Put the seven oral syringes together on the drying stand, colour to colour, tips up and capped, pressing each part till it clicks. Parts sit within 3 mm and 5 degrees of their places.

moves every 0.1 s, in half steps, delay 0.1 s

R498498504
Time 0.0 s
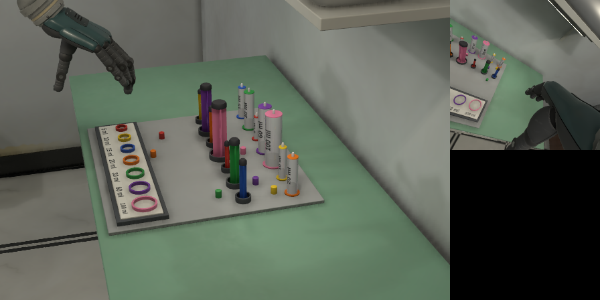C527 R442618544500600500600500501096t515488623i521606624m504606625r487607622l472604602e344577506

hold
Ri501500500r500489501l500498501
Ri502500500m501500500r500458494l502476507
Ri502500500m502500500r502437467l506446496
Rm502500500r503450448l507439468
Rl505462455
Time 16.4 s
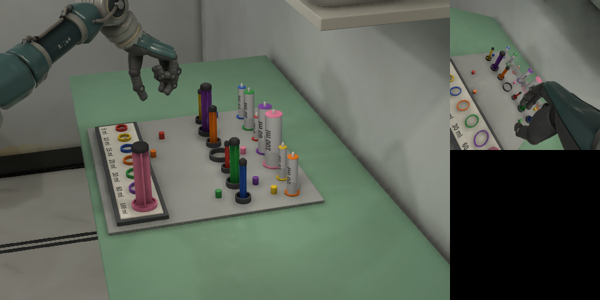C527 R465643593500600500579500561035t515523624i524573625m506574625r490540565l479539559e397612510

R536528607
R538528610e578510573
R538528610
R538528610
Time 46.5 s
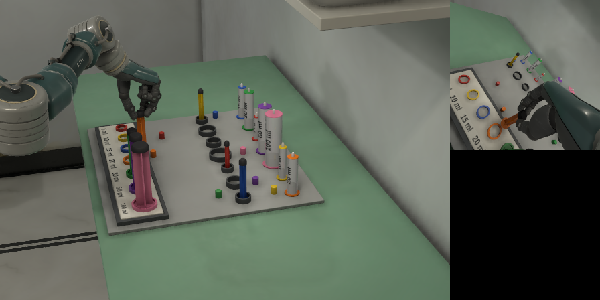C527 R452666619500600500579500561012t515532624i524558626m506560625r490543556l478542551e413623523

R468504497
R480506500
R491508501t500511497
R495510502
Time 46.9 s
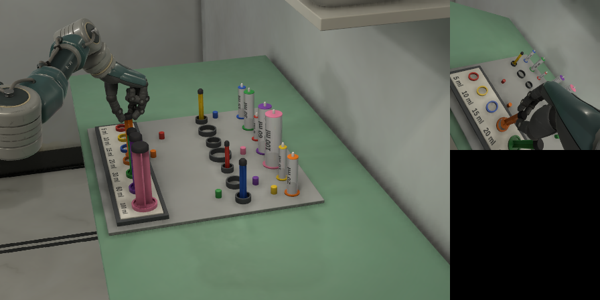C527 R446667618501600500579499561012t515532624i524558626m506560625r490543556l478542551e411624522

R497512501
R497512501
R500508500502500501500
R501506498504500502500
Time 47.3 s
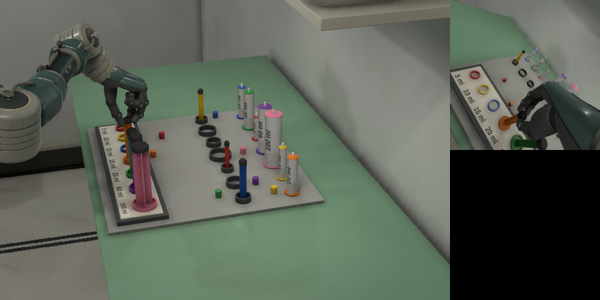C527 R446669618500600500579500561012t514532624i524558626m506560625r490543556l478542551e410625521

R502504496505500504500
R502502496505500504500
hold
hold
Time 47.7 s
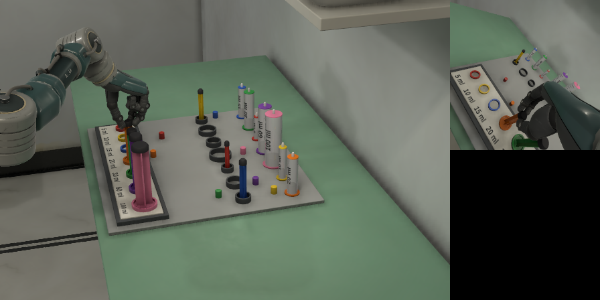C527 R446671617498600503579500561012t514532624i524558626m506560625r490543556l478542551e409626520

hold
R498500504
R498502504t502509498i499495498m500497499
R499504502t501503499i500498499m500499499
R497504501t500499500i500501500m500501500
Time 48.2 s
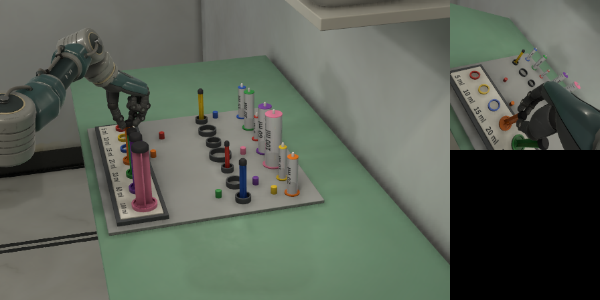C527 R447671617498600503579500561012t514532624i524558626m506560625r490543556l478542551e409626520

Ri500501500m500501500
R496502505t500498500i500502500m500502500
R487502514498500499500t500498500i500503500m500503500
R474504524497500497500t500495500i500507500m500506500r500499501l500499501e515502515
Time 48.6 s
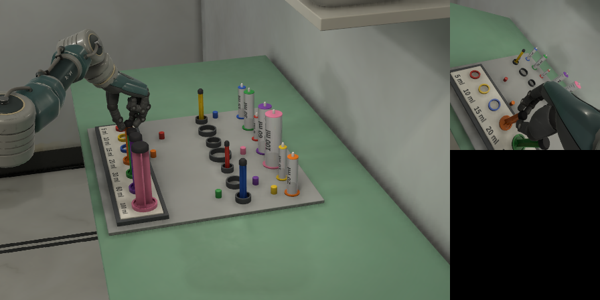C527 R446671617498600503579500561016t514530624i524560626m506561625r490543556l478542551e409626520

R461506525495500496500t500490500i500513500m500511500r500499502l500500503
R456506516495500496500t501492500r500498506l500499504
R462510501i500506500r500499504l501498506
R475514492498500499500t501499500r500499507l501498503
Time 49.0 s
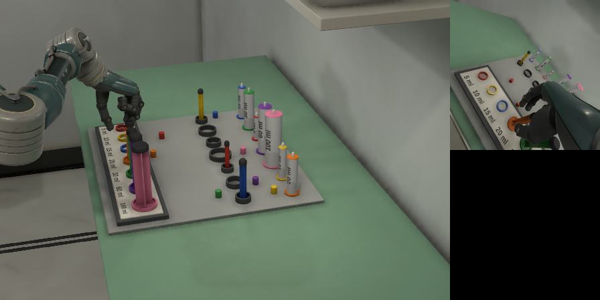C527 R440672621500600501579499561035t514522624i524572626m506571625r490542559l478542554e412628523

R488516493l501500502
R494518499r500499503l500500502
R497522501r500500502
R498528499
